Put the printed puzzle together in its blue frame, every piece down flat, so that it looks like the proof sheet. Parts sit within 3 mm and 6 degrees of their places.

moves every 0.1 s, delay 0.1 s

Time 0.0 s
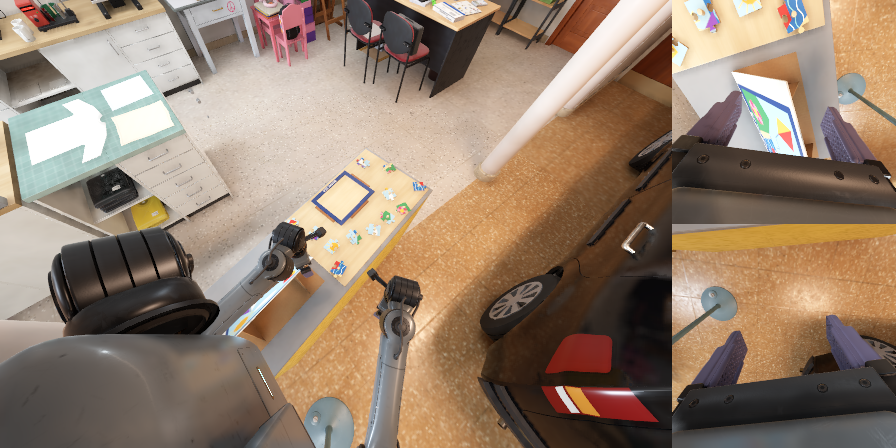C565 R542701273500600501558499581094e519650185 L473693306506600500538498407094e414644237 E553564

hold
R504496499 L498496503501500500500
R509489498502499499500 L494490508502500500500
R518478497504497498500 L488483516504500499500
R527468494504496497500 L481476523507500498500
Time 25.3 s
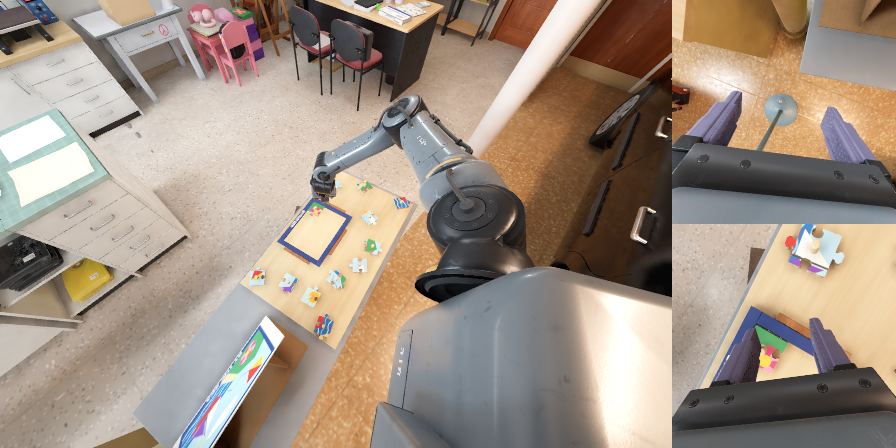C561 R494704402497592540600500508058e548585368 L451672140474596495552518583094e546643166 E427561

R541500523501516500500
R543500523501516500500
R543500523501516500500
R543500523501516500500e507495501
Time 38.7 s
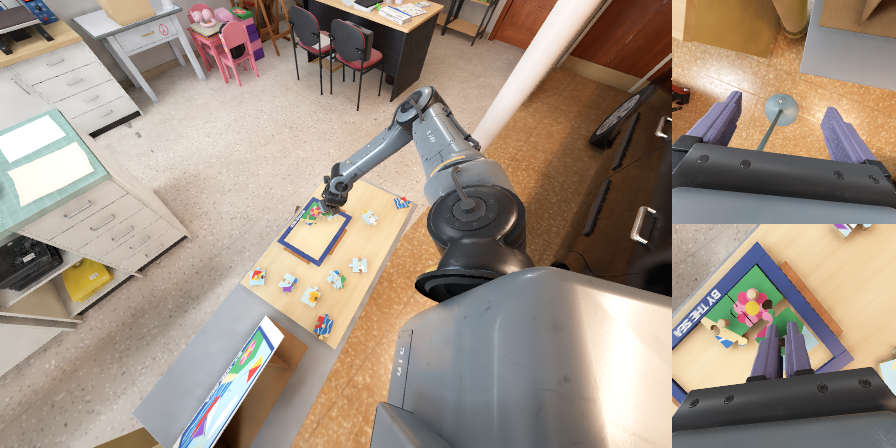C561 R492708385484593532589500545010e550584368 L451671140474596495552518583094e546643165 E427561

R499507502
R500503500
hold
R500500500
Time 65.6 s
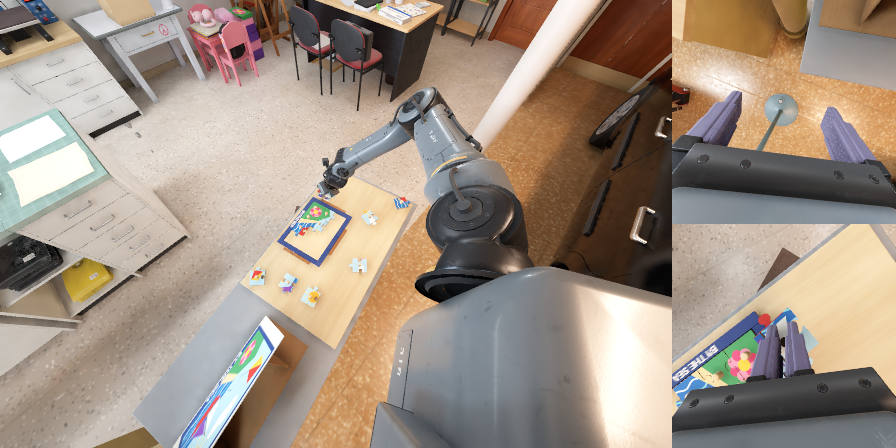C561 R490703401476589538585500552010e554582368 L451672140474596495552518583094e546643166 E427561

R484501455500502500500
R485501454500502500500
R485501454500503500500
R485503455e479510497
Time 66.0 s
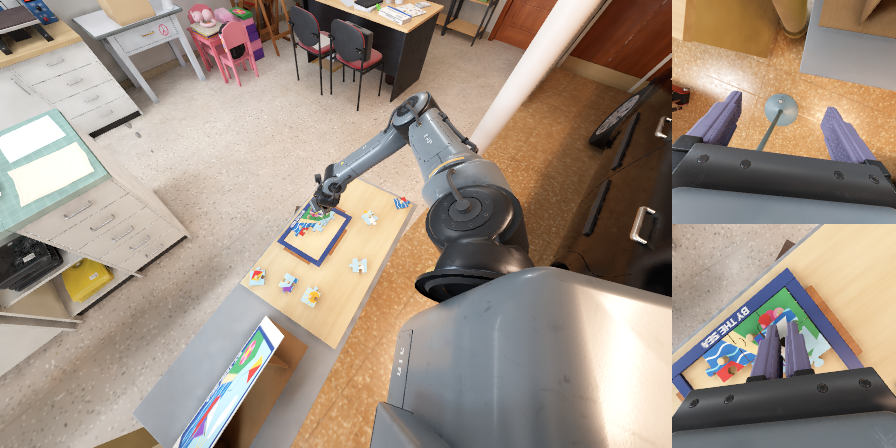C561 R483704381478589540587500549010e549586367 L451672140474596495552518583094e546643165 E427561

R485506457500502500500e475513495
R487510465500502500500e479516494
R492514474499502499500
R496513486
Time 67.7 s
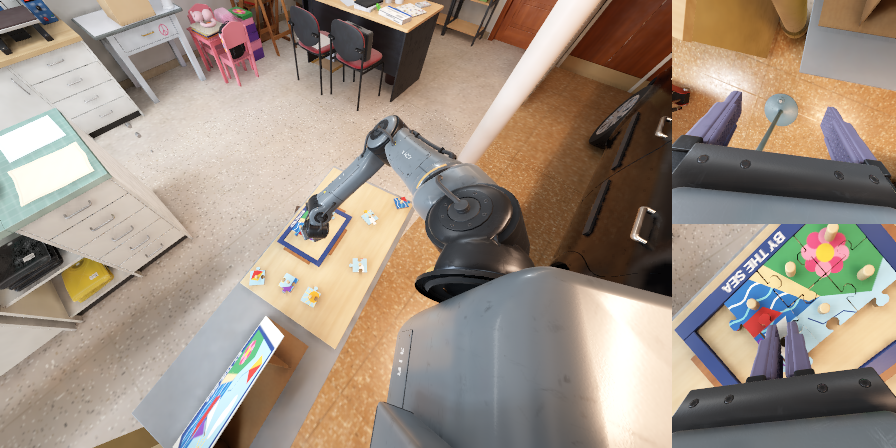C561 R476714361480589540589500545010e537596363 L451672140474596495552518583094e546643165 E427561

hold
hold
R500502500500500500511
hold
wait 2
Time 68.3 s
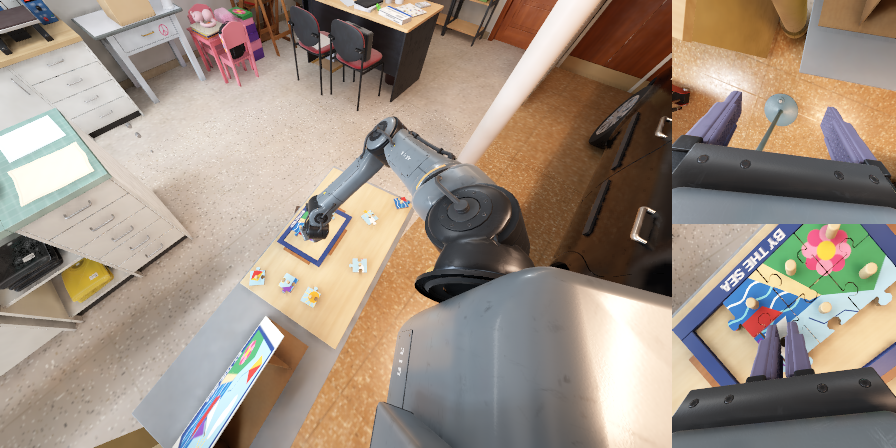C561 R476714361480589540589500545011e537596363 L451672140474596495552518583094e546643165 E427561

hold
hold
R500498500500500500537
R500492500
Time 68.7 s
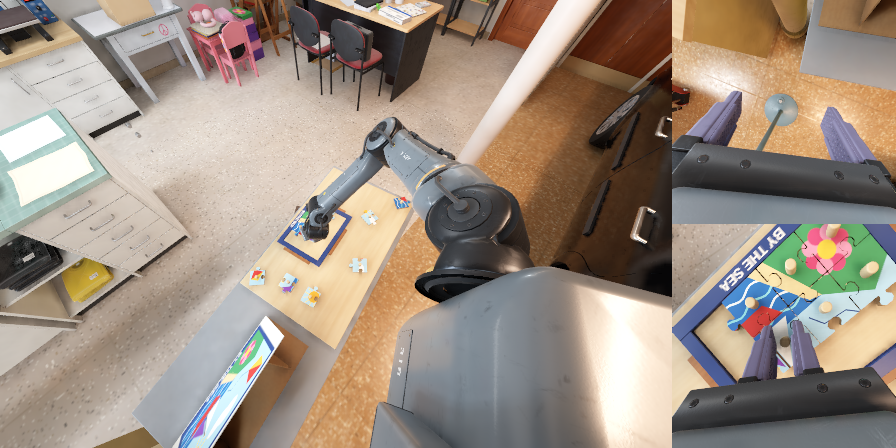C561 R476715361480589540589500546035e537596363 L451671140474596495552518583094e546643165 E427561

R501486501
R507480503
R514477506
R528482512
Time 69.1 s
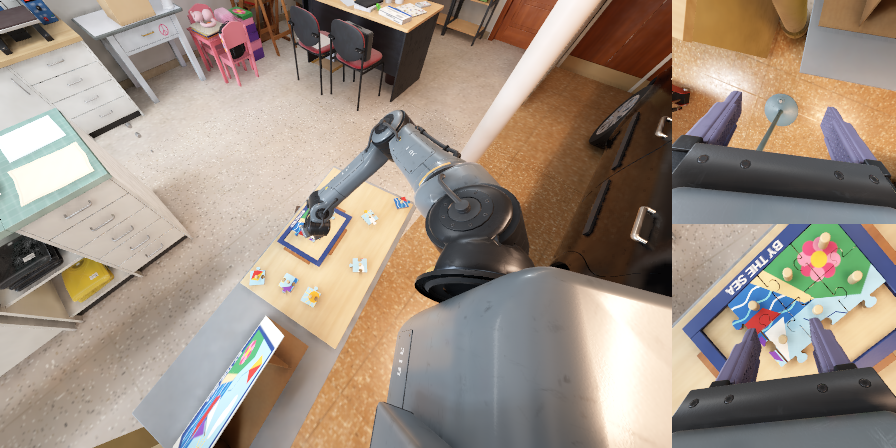C561 R479707362480589540589500546058e542591366 L451671140474596495552518583094e546643165 E427561

R539489516
R547495518
R548499519499501500500
R549501519
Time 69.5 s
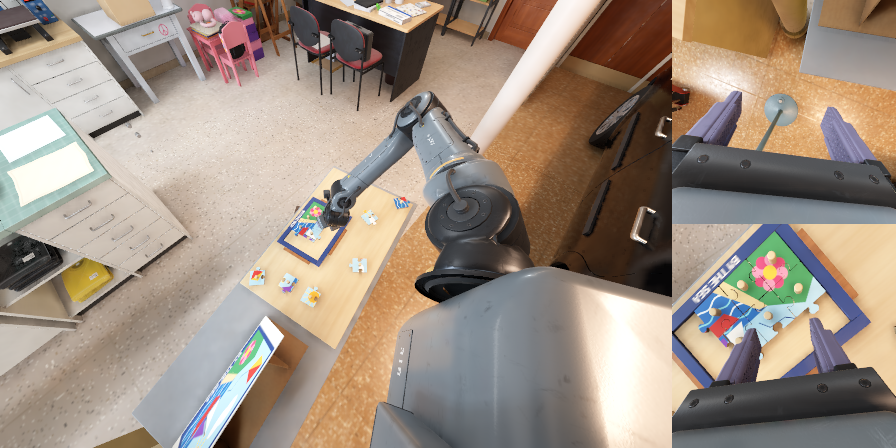C561 R498704370480590540589500545058e558582368 L451672140474596495552518583094e546643165 E427561

R549500520
R550500520
R549500520
R549500520500500499500
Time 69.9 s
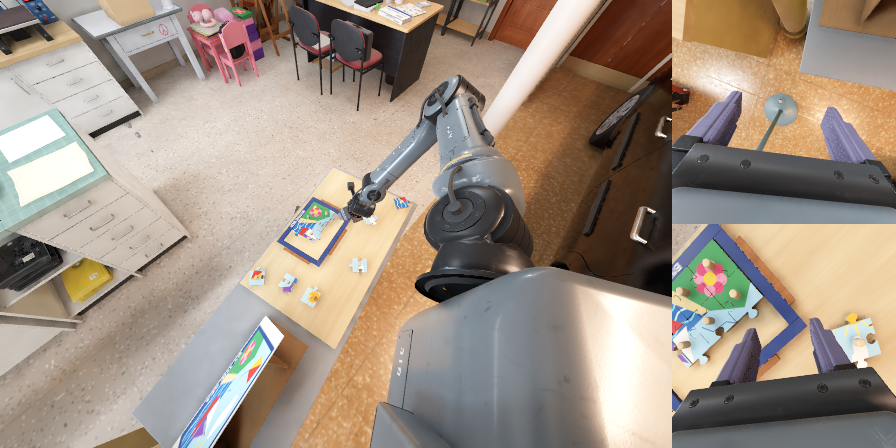C561 R520704378480590539590500545058e570573367 L451672140474596495552518583094e546643165 E427561

R549500520
R549500519499501500500
R550500519
R549500520
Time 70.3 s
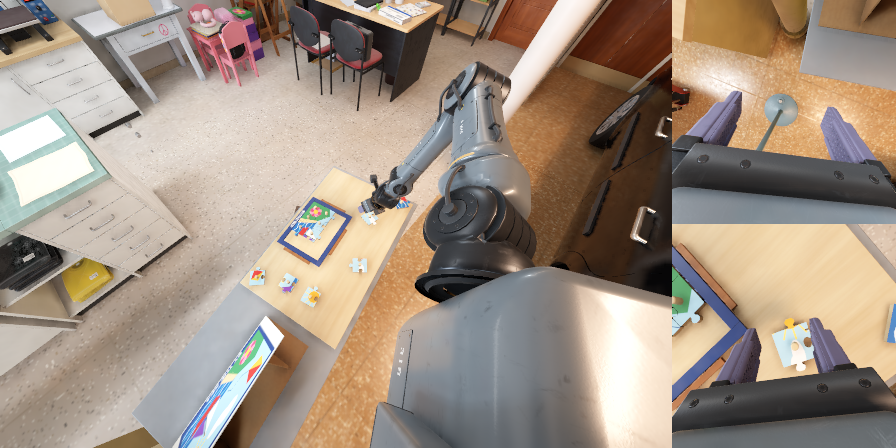C561 R542704387481590539590500544058e576567366 L451672140474596495552518583094e546643165 E427561

R549501520
R549503520
R549505519
R546508518
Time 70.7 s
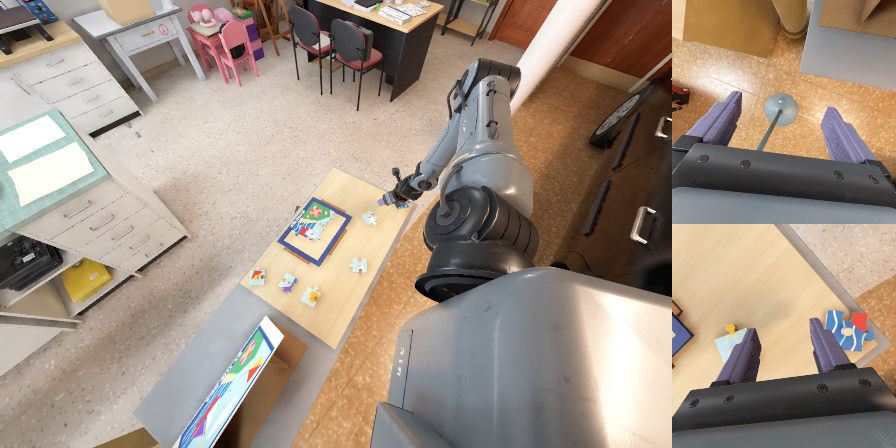C561 R564705396481590539590500544058e578566365 L451672140474596495552518583094e546643165 E427561

R542511517499501500500
R531511513
R519508507
R509505503
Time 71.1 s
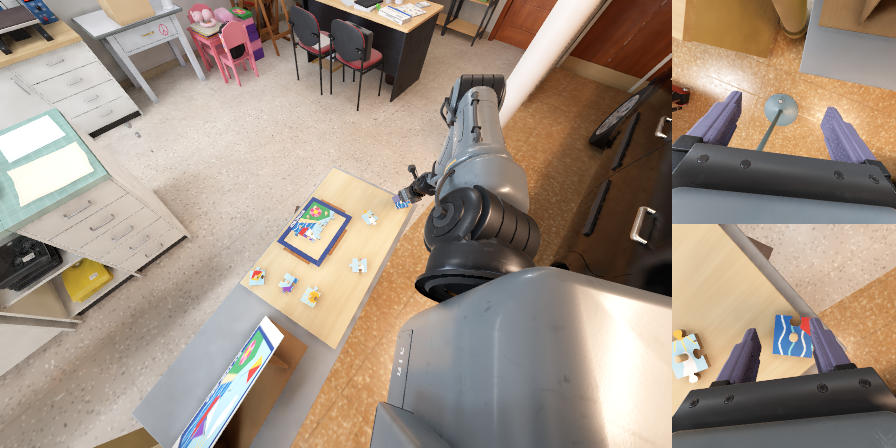C561 R578709401481591538590501543058e576572366 L451672140474596495552518583094e546643165 E427561

hold
hold
hold
R500507501500500499466
R500514501
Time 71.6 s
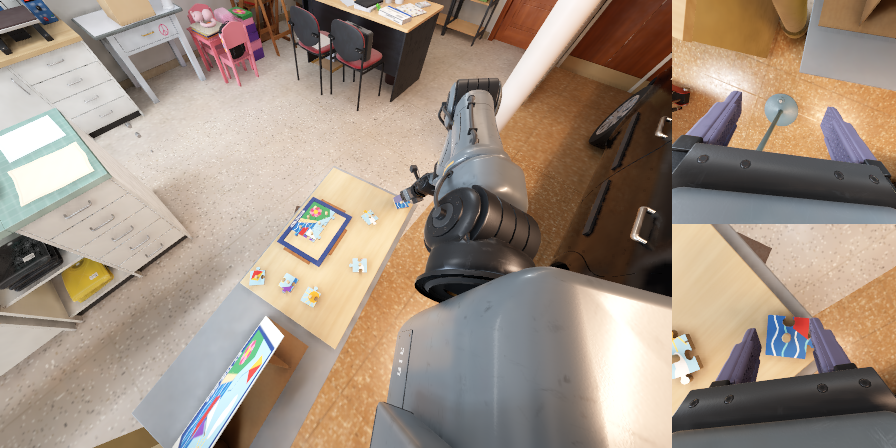C561 R578710402482591538590500543058e575574366 L451672140474596495552518583094e546643165 E427561

R499515500
R500511500
R500506500
hold
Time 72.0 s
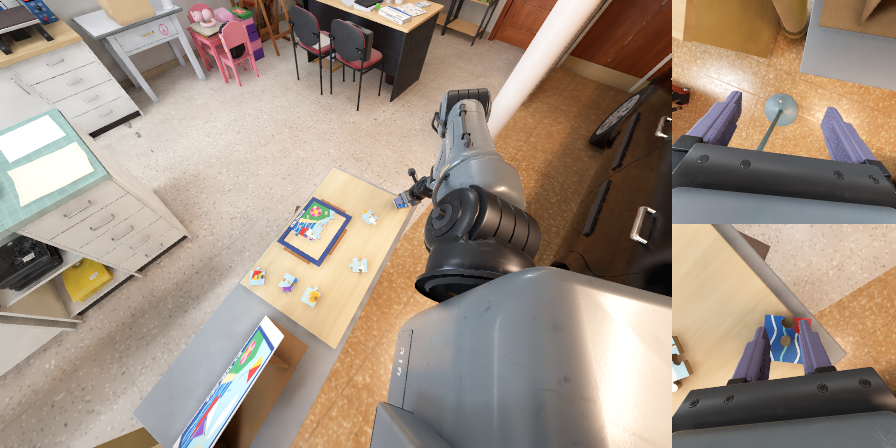C561 R578715402482591538590500543024e573579365 L451672140474596495552518583094e546643165 E427561

hold
R500500499500500500476
hold
R500500500
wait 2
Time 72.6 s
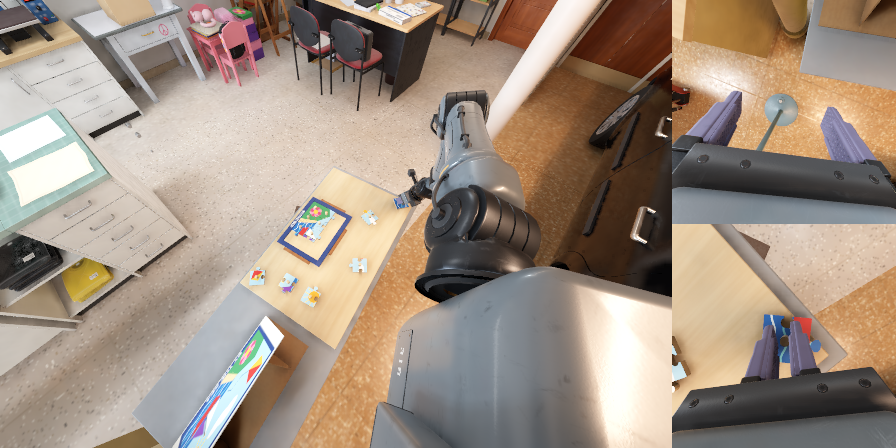C561 R578716402482591538590500543011e573579365 L451672140474596495552518583094e546643165 E427561

hold
R500499500
R500493500
R499486500
R493478498501501500500
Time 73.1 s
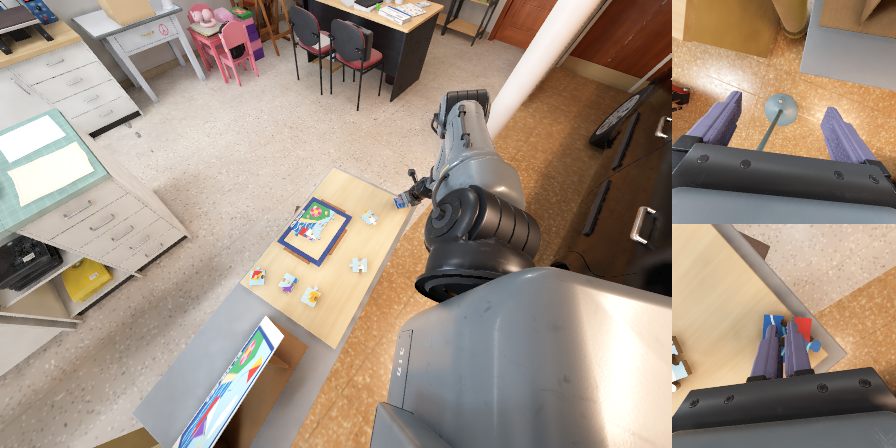C561 R578713402482591538590500543010e574576366 L451671140474596495552518583094e546643165 E427561

R485475495500503501500
R472480490500505501500
R460487485500507500500
R452494482500508500500
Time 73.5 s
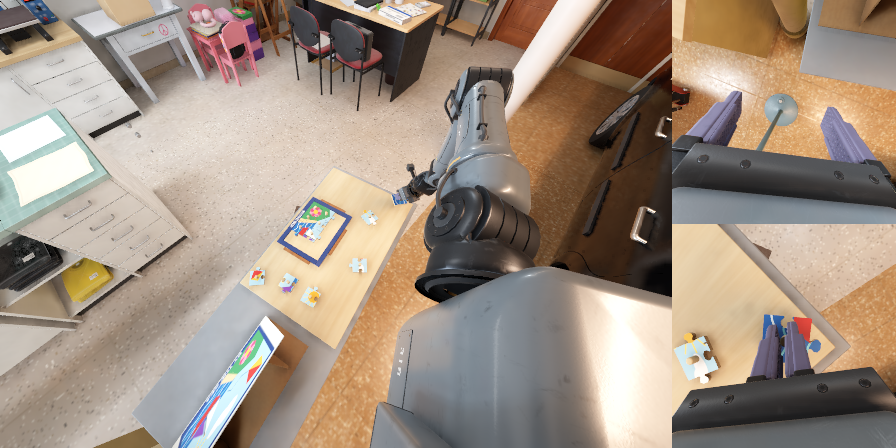C561 R569704398484590540593500538010e578565365 L451672140474596495552518583094e546643165 E427561

R450498481499509500500
R449500481499509500500
R449500481500509500500
R449501481500509500500
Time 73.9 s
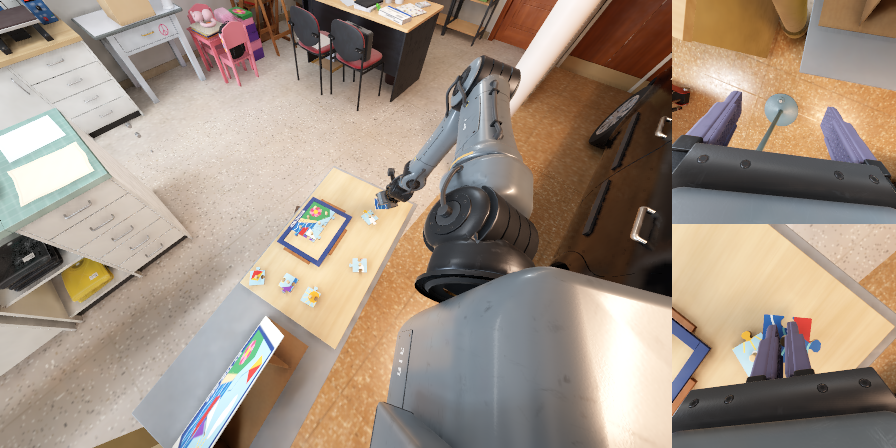C561 R547703390489591541597500525010e576567366 L451672140474596495552518583094e546643165 E427561

R449500481500509500500
R448500481500509499500
R448500481500509499500
R449500481500509500500
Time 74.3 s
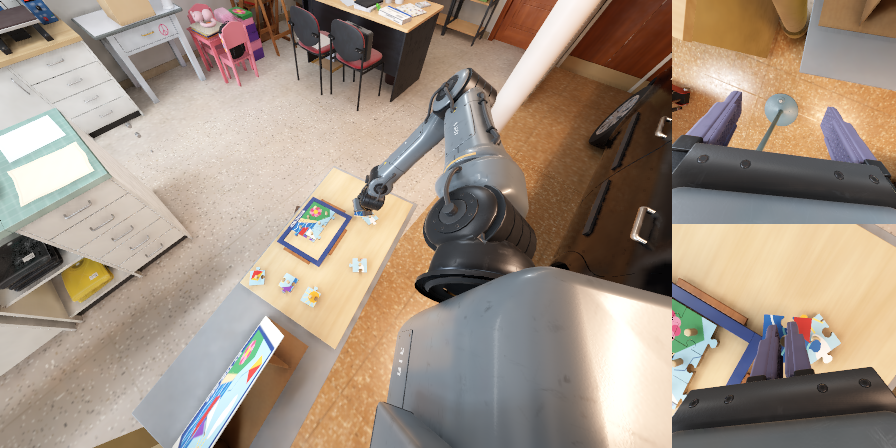C561 R524703382495591542599500512010e566576368 L451672140474596495552518583094e546643165 E427561

R450500481500509500500
R450501480500509500500
R449501480500509500500e454527495
R449500480500509499500
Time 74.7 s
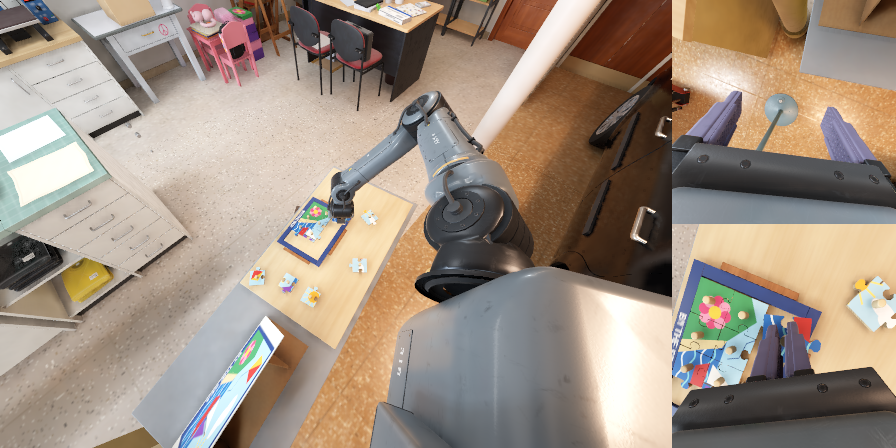C561 R502703373500591542600501498010e549588367 L451672140474596495552518583094e546643165 E427561

R449499481500509499500
R450500481500509500500
R450501480500509500500
R450503480500509500500
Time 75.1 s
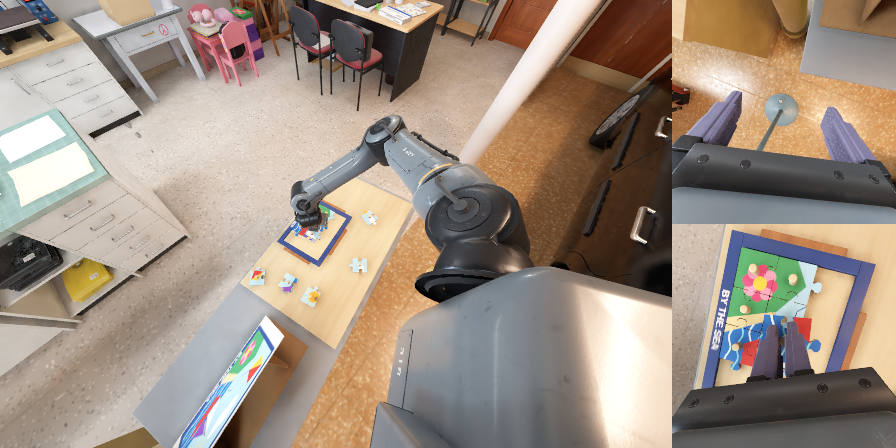C561 R480703365507591541599500484010e528599360 L451672140474596495552518583094e546643165 E427561

R451506481500509500500
R461510485501507500500
R472513489501505500500
R485513495
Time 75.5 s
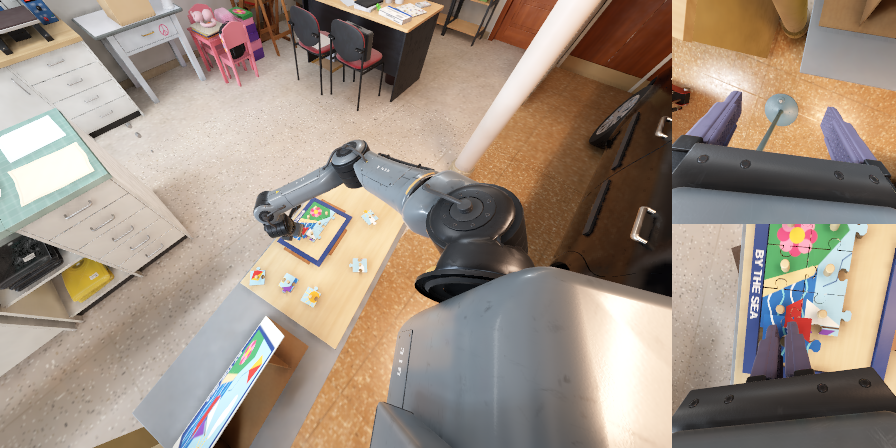C561 R461707357512591541596500472010e510606348 L450672140474596495552519583094e546643165 E427561

R494510498
R500506500
hold
hold
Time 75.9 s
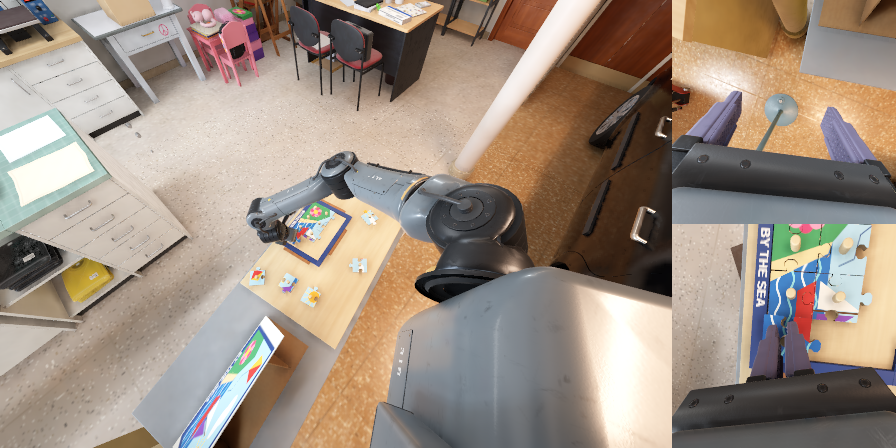C561 R458711357512590541596500471010e509607346 L451672140474596495552518583094e546643165 E427561

hold
R500503500
R500506499
R500507499
R500506500
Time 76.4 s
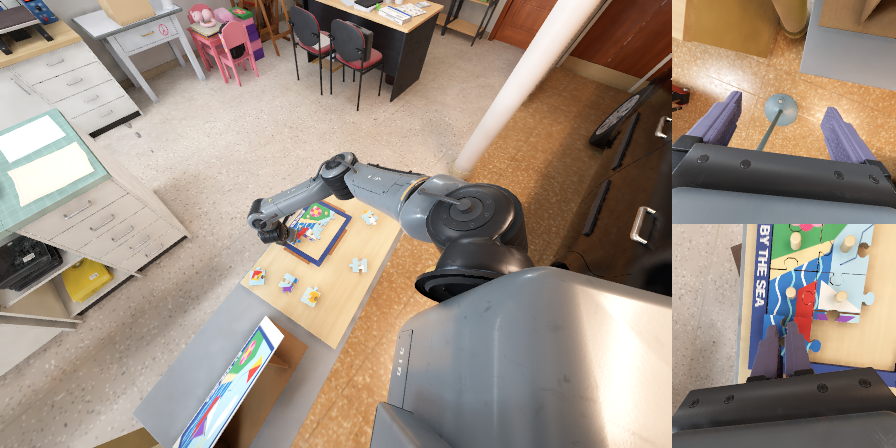C561 R458712356512590541596500471010e508608345 L451672140474596495552518583094e546643165 E427561

R500506500
R500506500
hold
R500501500
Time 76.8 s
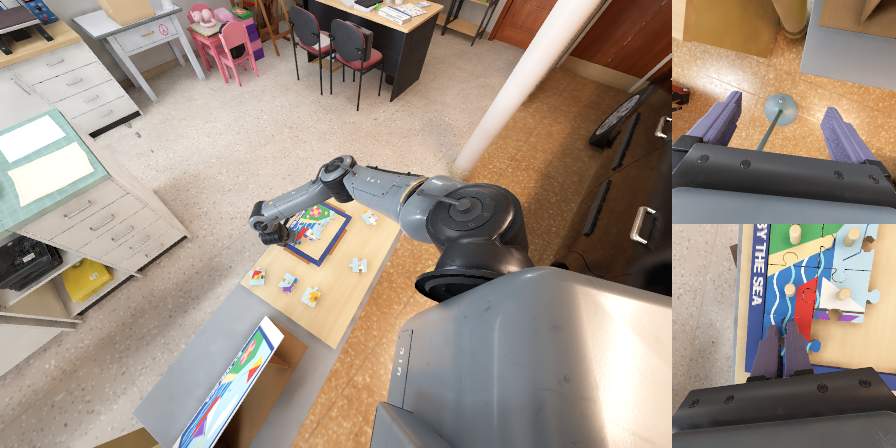C561 R458715356512590541596500471010e508609344 L451672140474596495552518583094e546643165 E427561

hold
hold
R500501500500500500511
hold
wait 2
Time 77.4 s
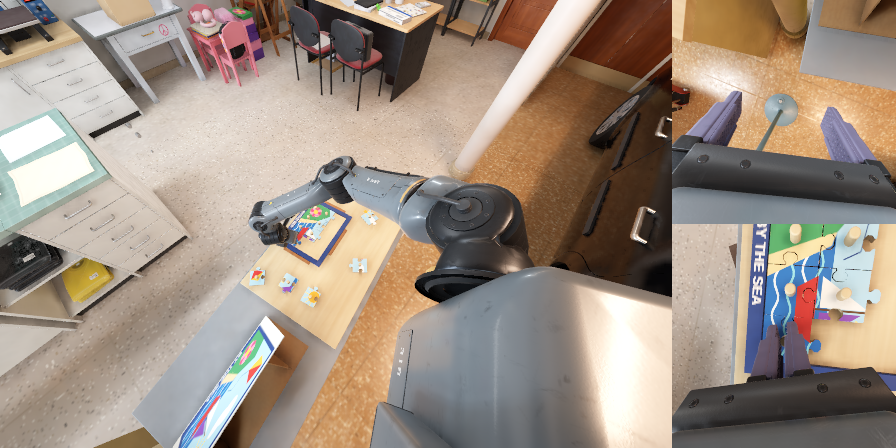C561 R458715356513590541596499471010e508609344 L451672140474596495552518583094e546643165 E427561

hold
hold
R500496500500500500537
R500490500
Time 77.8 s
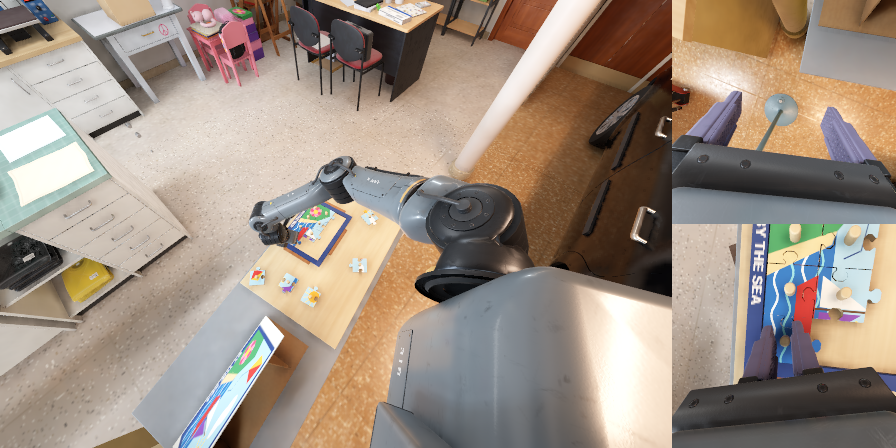C561 R458715356513590541596500471028e508609345 L451672140474596495552518583094e546643165 E427561

R497483498
R493478492500498500500
R486479481500497500500
R477485470500495500500
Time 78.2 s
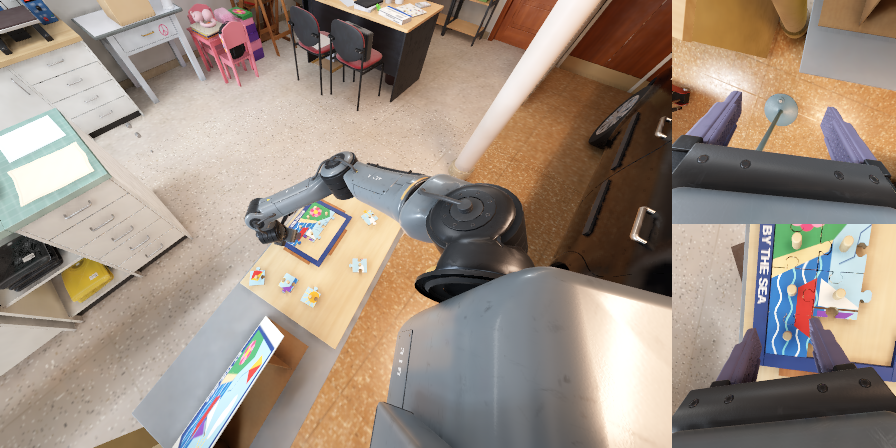C561 R456707354512591541596500473058e507606346 L451672140474596495552518583094e546643165 E427561

R470492461500493500500
R468497458500493500500
R467500457500493500500e468501467
R467503457500493500500
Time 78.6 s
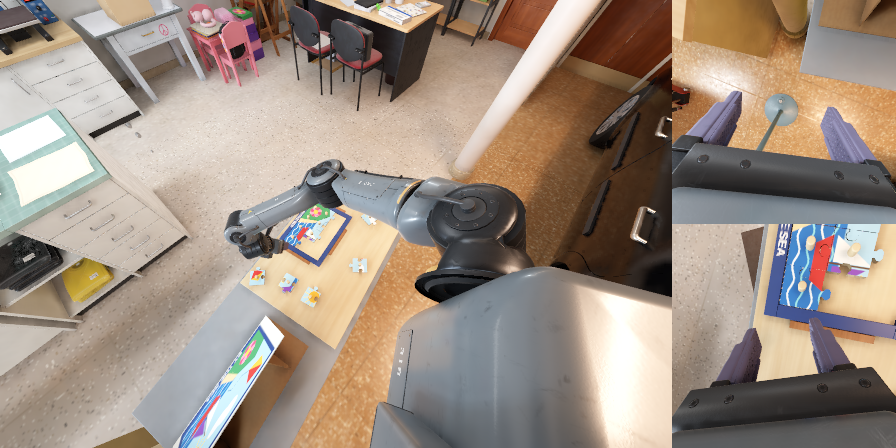C561 R443704337507591542598500483058e495607334 L451672140474596495552518583094e546643165 E427561

R467506457500493500500
R470511460500493500500
R475512467500494500500
R483509478500496500500
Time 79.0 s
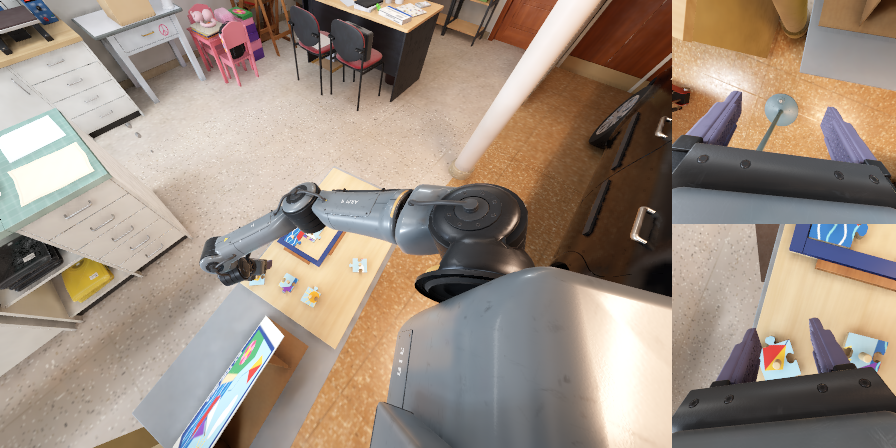C561 R429707319503591542600500493058e484609316 L451672140474596495552519583094e546643165 E427561

R490505488
hold
R500501499
hold
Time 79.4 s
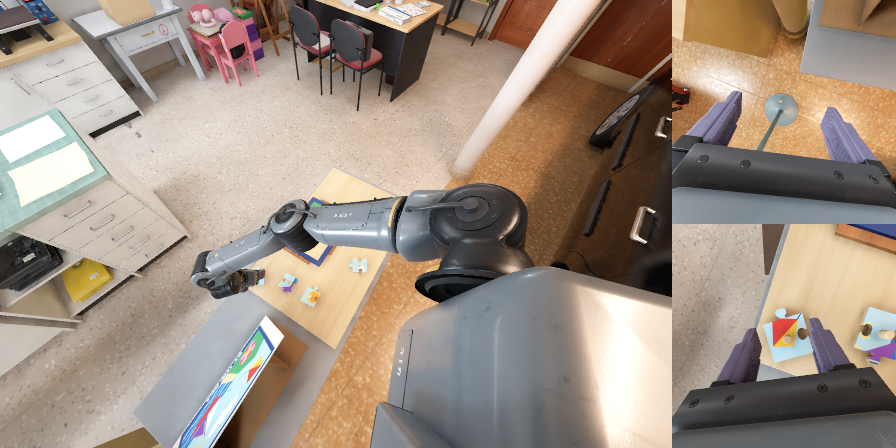C561 R426709315502591542600500495058e482609312 L451672140474596495552518583094e546643165 E427561

R500500500500499500500
hold
hold
R500508500500500500466
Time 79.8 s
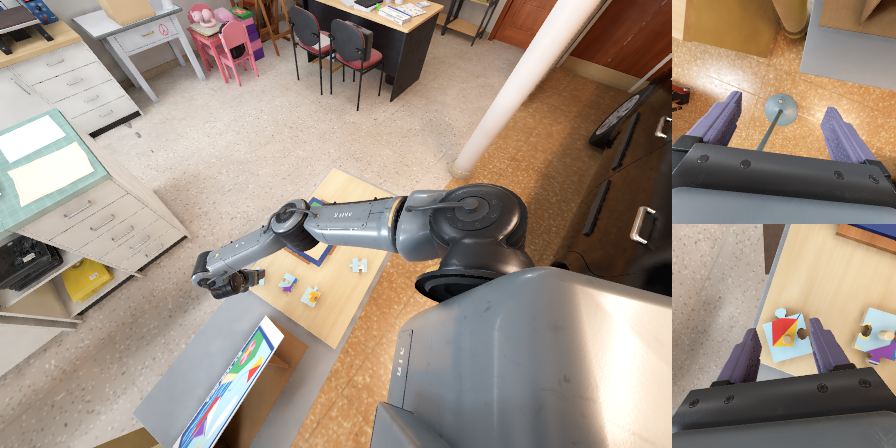C561 R426709314502591542600500496058e482609312 L451672140474596495552518583094e546643165 E427561

R501515499
R502515498
R501510500
R499505501
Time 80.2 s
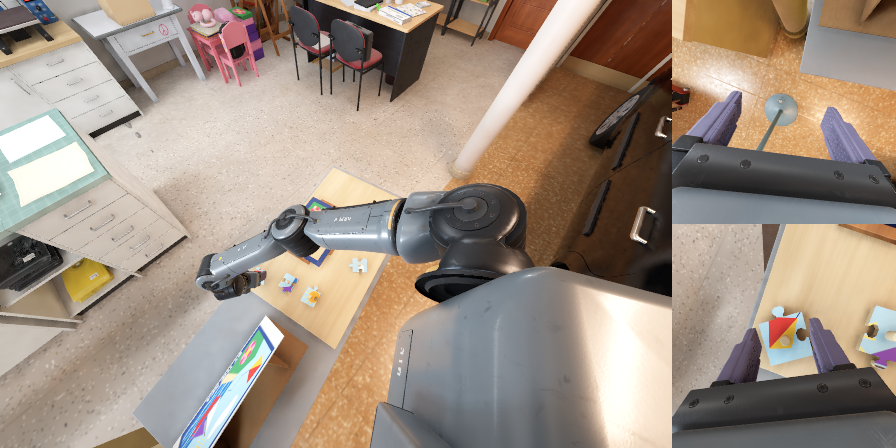C561 R426715314502591542600499496054e482611308 L451672140474596495552518583094e546643165 E427561

hold
hold
R500500500500500500476
hold
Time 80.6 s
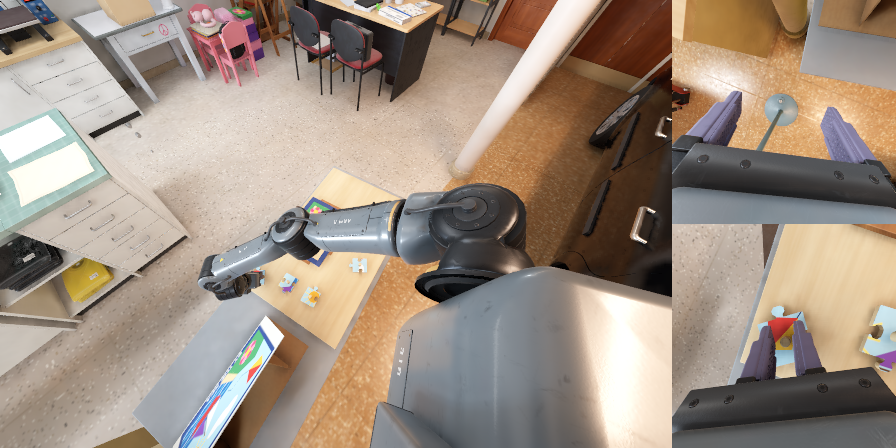C561 R426716314502591542600500496017e482611308 L451672140474596495552518583094e546643165 E427561

hold
hold
R500499500
R500494500
R501486500
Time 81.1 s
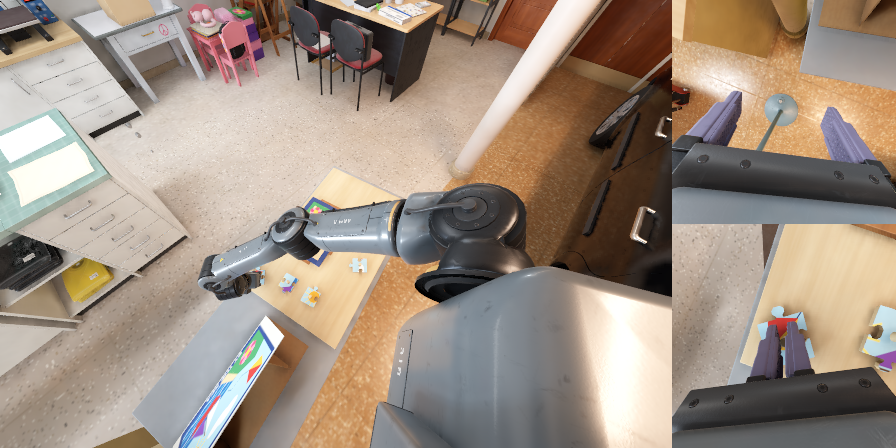C561 R426715314502591542600499496010e482611309 L451672140474596495552518583094e546643165 E427561

R503478502500498500500
R505475506500495500500
R510480510500490500500
R515488513500486500500
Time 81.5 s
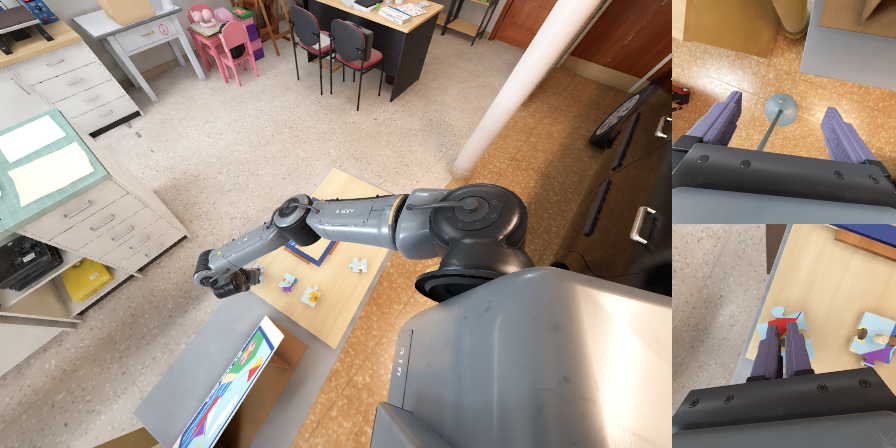C561 R427706316499591542600500502010e486608321 L451672140474596495552518583094e546643166 E427561

R518494516500483499500
R519498516500482499500
R518500516500482500500
R519501516500482500500
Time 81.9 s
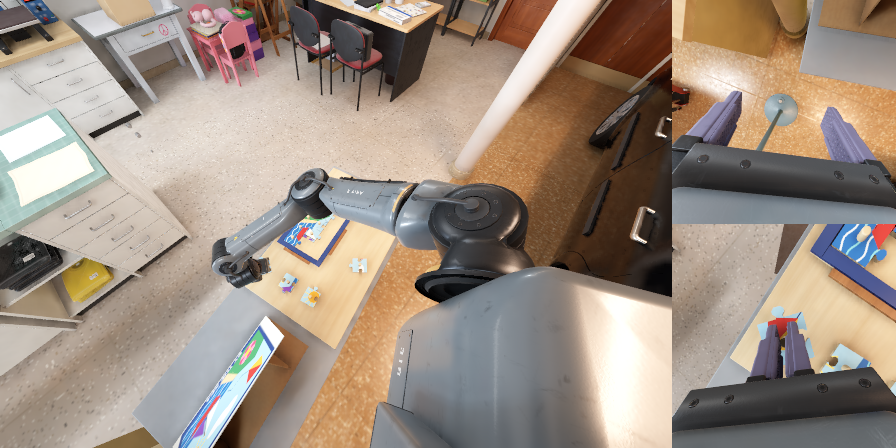C561 R435703322489591541596500528010e496605337 L451672140474596495552518583094e546643166 E427561

R519501516500481500500
R519500516500481500500
R520500516500482500500
R519500515499482500500
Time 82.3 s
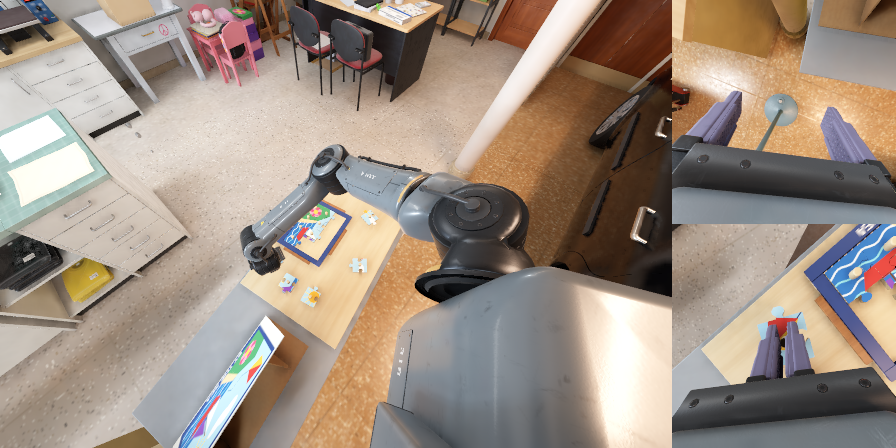C561 R444704329478590536584499554010e508599350 L451672140474596495552518583094e546643166 E427561

R519500515499481500500
R519500516500481500500e527481522
R519500516500482500500
R519500516500482500500
